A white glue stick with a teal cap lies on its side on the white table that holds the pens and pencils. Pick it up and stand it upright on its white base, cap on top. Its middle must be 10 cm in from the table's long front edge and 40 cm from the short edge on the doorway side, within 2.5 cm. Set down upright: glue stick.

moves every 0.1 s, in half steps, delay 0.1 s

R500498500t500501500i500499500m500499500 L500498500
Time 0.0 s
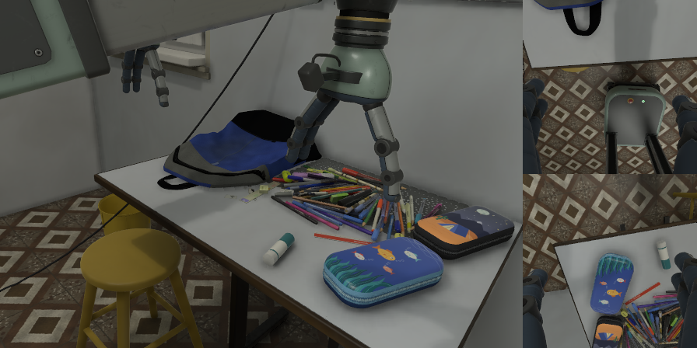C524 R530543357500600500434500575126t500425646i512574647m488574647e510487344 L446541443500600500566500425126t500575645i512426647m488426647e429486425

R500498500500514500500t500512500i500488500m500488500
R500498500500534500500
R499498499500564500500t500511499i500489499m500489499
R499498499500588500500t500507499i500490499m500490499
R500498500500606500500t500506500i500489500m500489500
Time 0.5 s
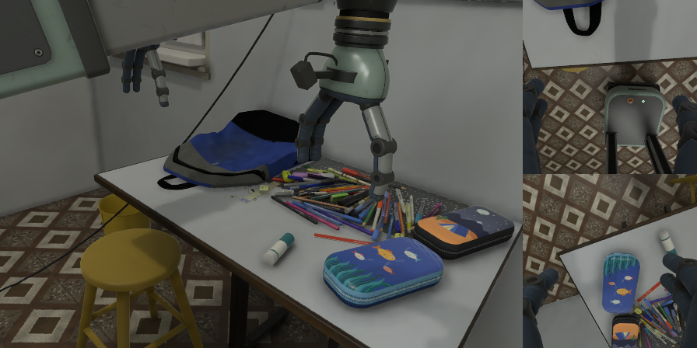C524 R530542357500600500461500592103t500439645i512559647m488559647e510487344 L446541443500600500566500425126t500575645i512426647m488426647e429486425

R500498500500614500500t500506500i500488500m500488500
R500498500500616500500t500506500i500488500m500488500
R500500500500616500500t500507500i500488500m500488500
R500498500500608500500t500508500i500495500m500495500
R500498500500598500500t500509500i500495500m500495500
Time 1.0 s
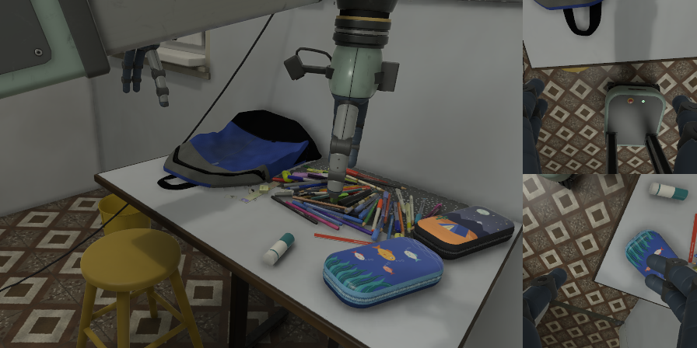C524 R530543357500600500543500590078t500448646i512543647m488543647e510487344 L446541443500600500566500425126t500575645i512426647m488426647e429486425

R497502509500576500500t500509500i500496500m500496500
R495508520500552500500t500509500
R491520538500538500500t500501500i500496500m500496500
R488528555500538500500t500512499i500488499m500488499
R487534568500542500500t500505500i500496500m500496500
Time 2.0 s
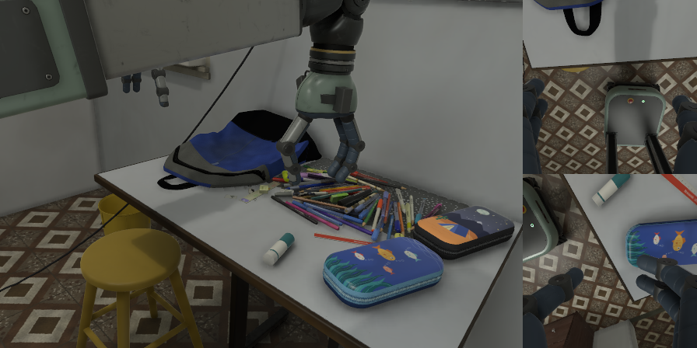C524 R526554378500600500594500533059t500461645i512537646m488537646e507497362 L446541443500600500566500425126t500575645i512426647m488426647e429486425

R486546570500546500500
R486546567500546500500
R487550565501546499500
R485552564503546500500
R485556561501546501500
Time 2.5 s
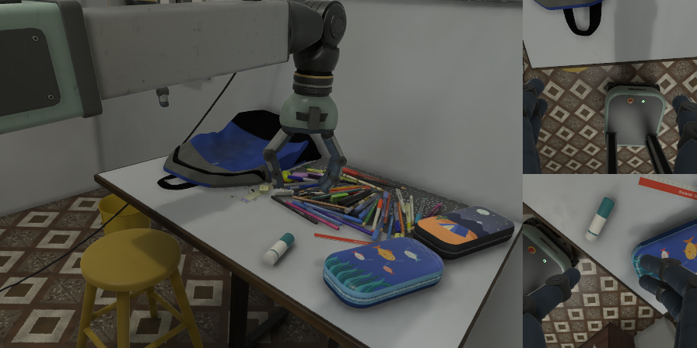C524 R523565393500600500600500499061t500460645i512538646m488538646e505506376 L446541443500600500566500425126t500575645i512426647m488426647e429486425

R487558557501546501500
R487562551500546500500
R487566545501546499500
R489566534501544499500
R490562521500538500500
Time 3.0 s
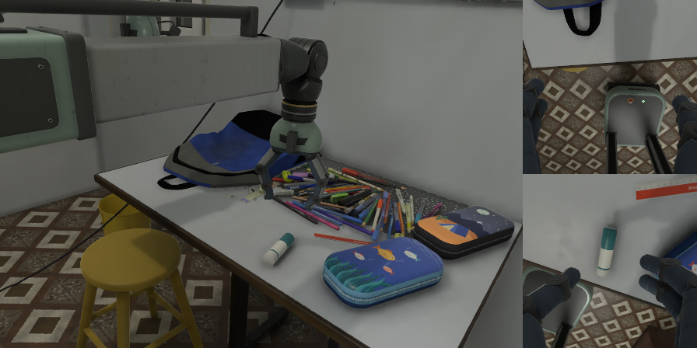C524 R520579404500600500594500465061t500460645i512538646m488538646e504518385 L446541443500600500566500425126t500575645i512426647m488426647e429486425

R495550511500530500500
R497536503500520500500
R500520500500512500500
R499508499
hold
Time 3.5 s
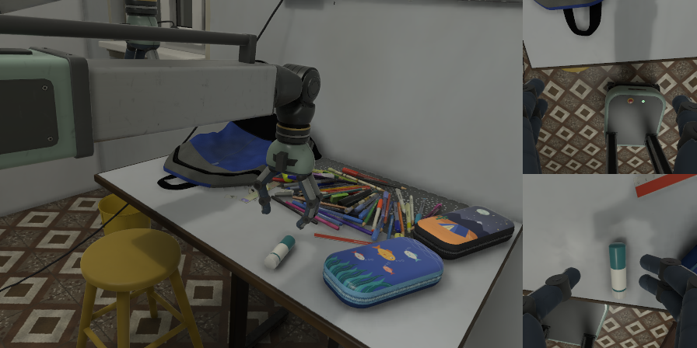C524 R519587406500600500587500451061t500460645i512538646m488538646e503524387 L446541443500600500566500425126t500575645i512426647m488426647e429486425

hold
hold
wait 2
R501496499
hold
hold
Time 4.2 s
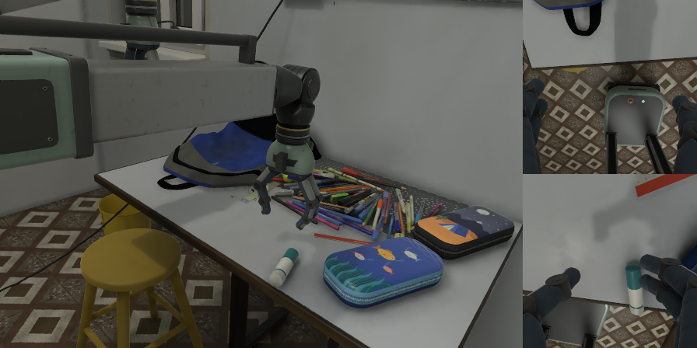C524 R519587406500600500587500451061t500460645i512538646m488538646e503524387 L446541443500600500566500425126t500575645i512426647m488426647e429486425

hold
R500496494498498493500t500505500i500495500m500495500
R500496486496494487500
R500498472490490476500t500505500
R499504460487486471500t500505500i500495500m500495500
R498514445484484468500t500505500i500495500m500495500
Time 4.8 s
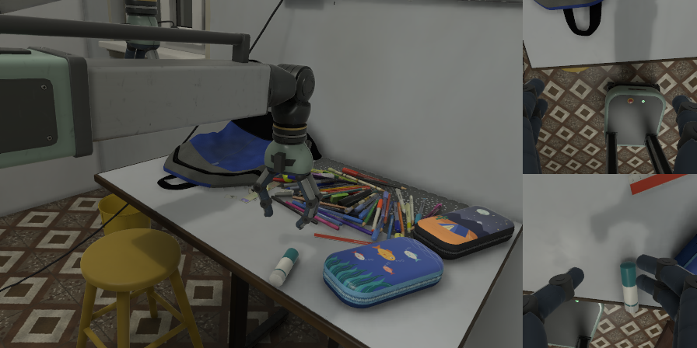C524 R520587402509600496589491455052t500465645i512534646m488534646e497525385 L446541443500600500566500425126t500575645i512426647m488426647e429486425

R496526435485486469500
R496542435490492479500t500507499i500495500m500495500
R496554446t500501500i500498500m500498500
R497552466t500508498i500494499m500494499
R498538482t500498500i500501500m500501500
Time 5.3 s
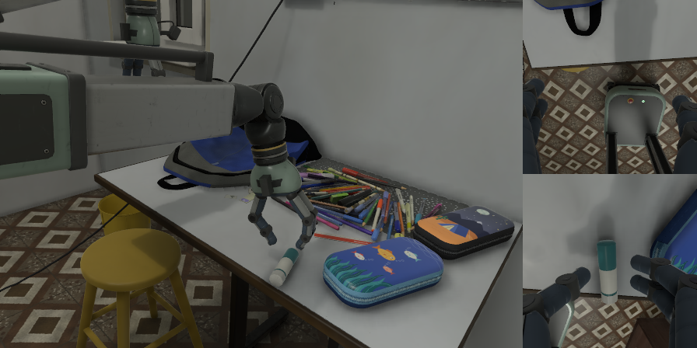C524 R519595390525596490589473463040t500472645i512529646m488528646e488534376 L446541443500600500566500425126t500575645i512426647m488426647e429486425

R498520490i500501500m500501500
Rt500496501
hold
hold
R500504500t500504500i500496500m500496500
R500508500
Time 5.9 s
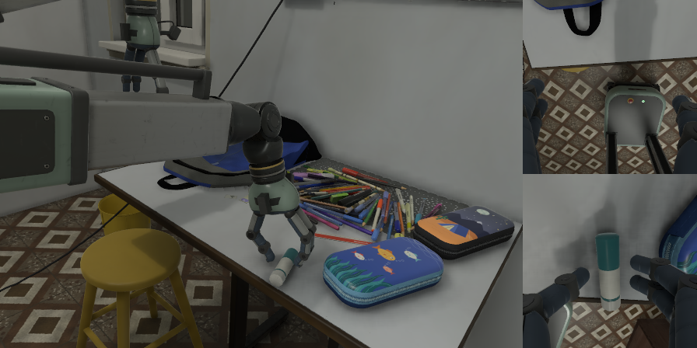C524 R519598388525596490589473463042t500470645i512529646m488529646e488536375 L446541443500600500566500425126t500575645i512426647m488426647e429486425

Rt500504500
R500504500t500504500i500496500m500496500
Rt500504500i500496500m500496500
Rt500504500
Rt500504500i500496500m500496500
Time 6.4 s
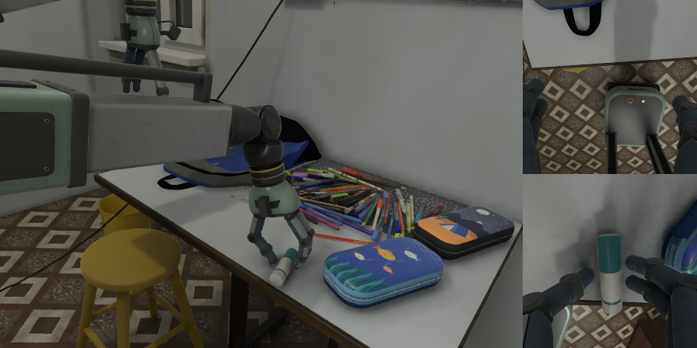C524 R519600388525596490589473463030t500476645i512523646m488523646e488537375 L446541443500600500566500425126t500575645i512426647m488426647e429486425

Rt500504501i500496501m500496501
R500500500t500504501
Rt500504500i500496500m500496500
Rt500506500i500495500m500495500
Rt500502499i500498499m500498499
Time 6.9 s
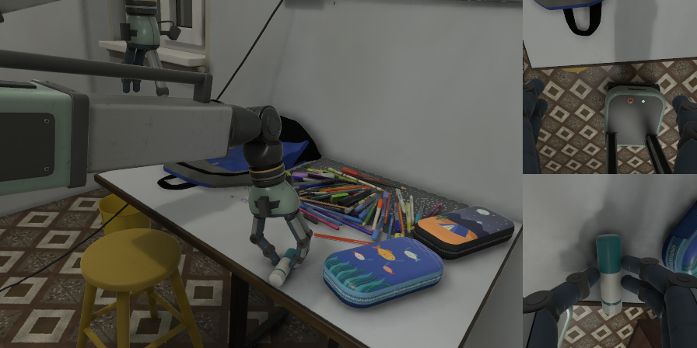C524 R519600388525596490589473463020t500482646i512518647m488518647e488537375 L446541443500600500566500425126t500575645i512426647m488426647e429486425

Rt500508497i500494498m500494498
R499498499t500514494i500489496m500489496
R499488499504498499500t500518492i500486495m500486495
R497474500510496498500
R497462503521492498500
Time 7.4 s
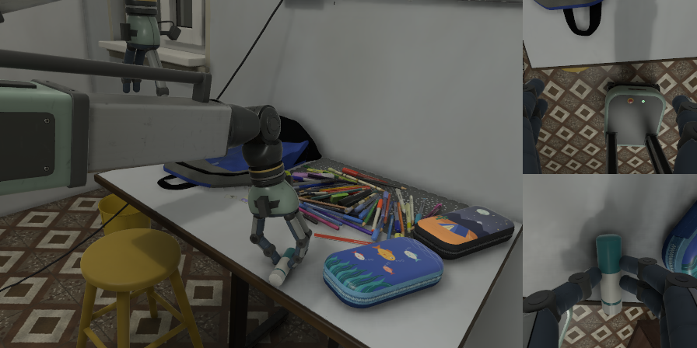C524 R519599388526596492589473463016t500484645i512517646m488517646e488536374 L446541443500600500566500425126t500575645i512426647m488426647e429486425

R496456504532488498500
R493456507541486498500
R490460510544486498500
R489466514544486498500
R488472519544484498500
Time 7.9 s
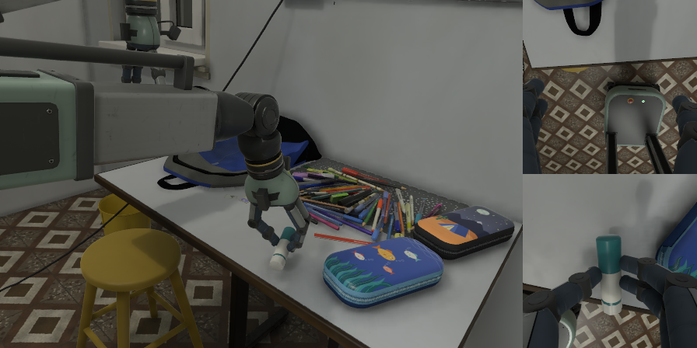C524 R518591391527595518592481465016t500484645i512517646m488517646e485530363 L446541443500600500566500425126t500575645i512426647m488426647e429486425

R488476519544484498500
R486480520544484498500
R485482521544486498500
R485486524544486498500
R483490526544486498500
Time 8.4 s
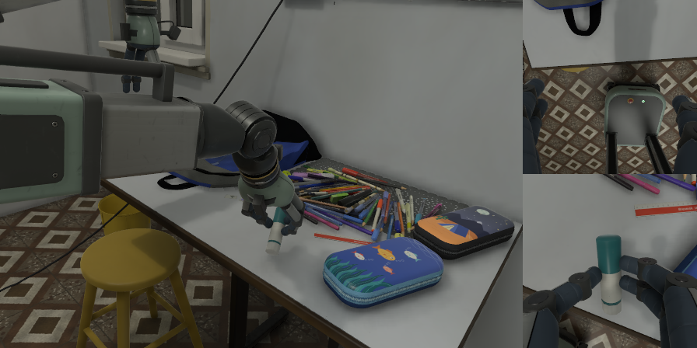C524 R514586397524581553595491472016t500484645i512517646m488517646e482532347 L446541443500600500566500425126t500575645i512426647m488426647e429486425

R485494524544486498500
R483498526544486498500
R486500526544486498500
R486502526544486498500
R486504523544484498500
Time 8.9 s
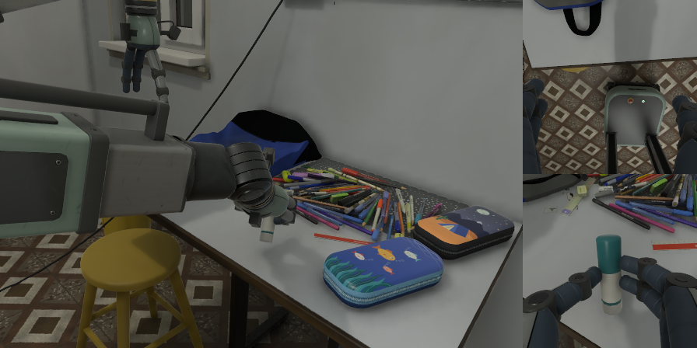C524 R511585403518559578598497480016t500484645i512517646m488517646e482542340 L446541443500600500566500425126t500575645i512426647m488426647e429486425

R488506521544486498500
R488508521544484498500
R488510521544486498500
R490512519545486496500
R493514516545486496500
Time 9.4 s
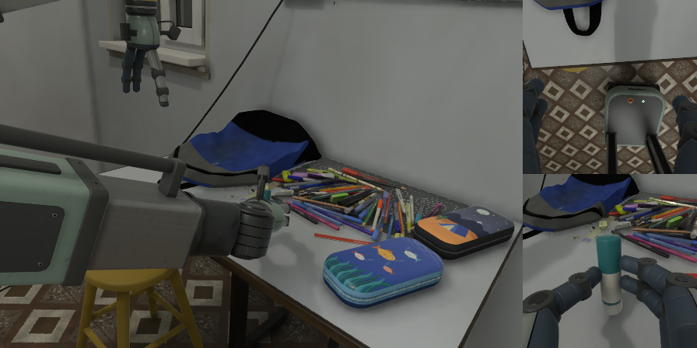C524 R508587408509531595600501491016t500484645i512517646m488517646e484558336 L446541443500600500566500425126t500575645i512426647m488426647e429486425

R495516514545486496500
R496516510541486498500
R499514507535488498500
R500510503527490498500
R500506500518494498500
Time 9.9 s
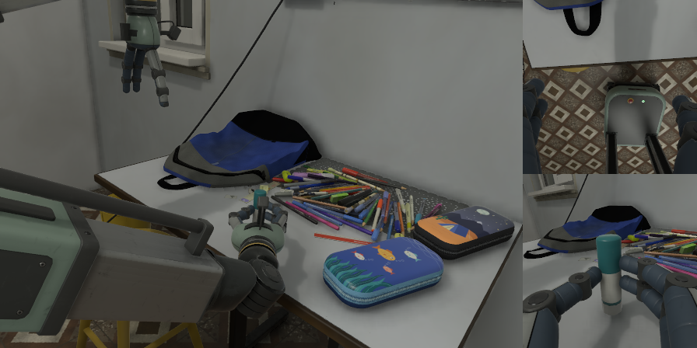C524 R507590410500503600600500500016t500484645i512517646m488517646e490575337 L446541443500600500566500425126t500575645i512426647m488426647e429486425

R500502500511496500500
hold
hold
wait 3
R500500500497500500500
R500504500
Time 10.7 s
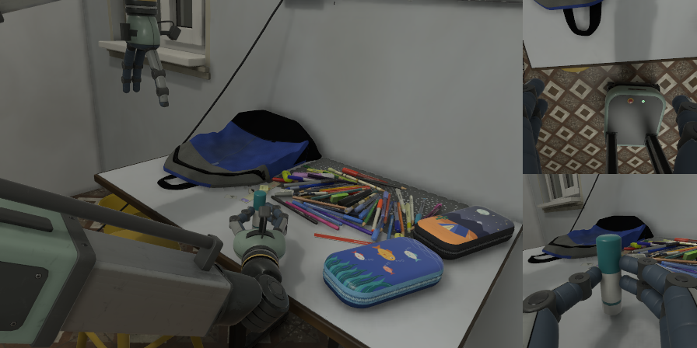C524 R507590410498498600600500502016t500484645i512517646m488517646e491578337 L446541443500600500566500425126t500575645i512426647m488426647e429486425

R499508499494500500500
R499512499494500500500
R500512500
R500512500
R500512500
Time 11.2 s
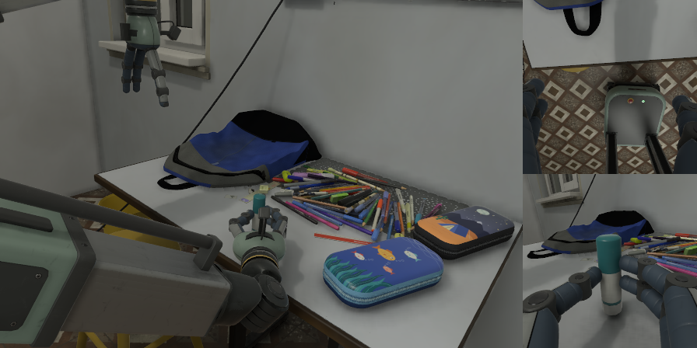C524 R507593410498501600600500502016t500484645i512517646m488517646e491579337 L446541443500600500566500425126t500575645i512426647m488426647e429486425

R500512500
R500514500
R500498500
hold
hold
